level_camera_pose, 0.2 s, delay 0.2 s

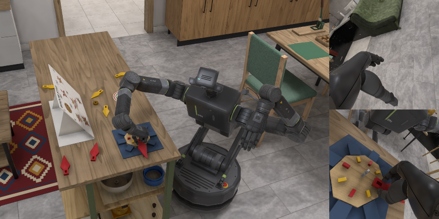R -65 1284 1284, 0 100 0, 93 0 37, 8, tips 16 32 124, 16 64 125, 7 45 63, -10 43 56, -22 41 51. L 421 1021 1067, 0 100 0, 54 0 84, 96, tips 15 12 123, 21 -106 124, 4 -106 125, -13 -107 122, -28 -104 102. Base. Camera 2103, 3 63 77, 100 -5 0
R484821571500600500593500537008t500500500i500500500m500500500r500500500l500500500 L605755517500600500554500584096t500500500i500500500m500500500r500500500l500500500 B500500500

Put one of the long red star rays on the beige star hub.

R484822571500600500593500537000t502517494i502483494r500499500
